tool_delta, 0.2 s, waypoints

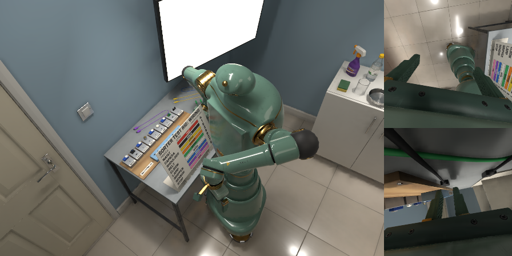R -126 1456 1239, -57 50 -65, 76 1 -65, 21. L -5 988 467, 0 100 0, -54 0 84, 110. Base. Camera 1487, -7 77 64, 100 10 0

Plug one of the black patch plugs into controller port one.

R506501507500500500500 L500500500 B500500500
